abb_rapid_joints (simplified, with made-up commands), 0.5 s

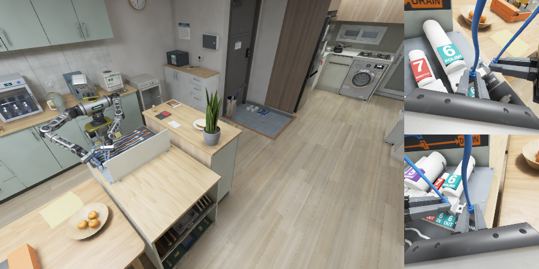R joints 90 59 -115 86 -93 11 6, 611 -296 59, 74 34 -58, 42 -91 0, 13. L joints 76 -19 -97 34 -117 26 28, 616 -221 58, 60 -55 -58, -67 -74 1, 13. Torso joints 349. Base. Camera 1972 -504 1151, -53 60 -60, 75 66 0
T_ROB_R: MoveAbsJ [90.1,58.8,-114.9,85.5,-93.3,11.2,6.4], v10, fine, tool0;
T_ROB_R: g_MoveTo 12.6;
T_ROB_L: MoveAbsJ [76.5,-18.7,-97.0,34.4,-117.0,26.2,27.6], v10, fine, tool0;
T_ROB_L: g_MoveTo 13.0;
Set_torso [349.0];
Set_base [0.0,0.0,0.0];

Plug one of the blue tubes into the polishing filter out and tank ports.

T_ROB_R: MoveAbsJ [90.1,58.8,-114.6,85.3,-92.0,11.4,5.2], v10, fine, tool0;
T_ROB_R: g_MoveTo 0.0;
T_ROB_L: MoveAbsJ [76.7,-19.2,-97.1,33.3,-115.0,26.2,25.8], v10, fine, tool0;
T_ROB_L: g_MoveTo 0.0;
Set_torso [346.7];
Set_base [0.3,-0.2,-0.1];
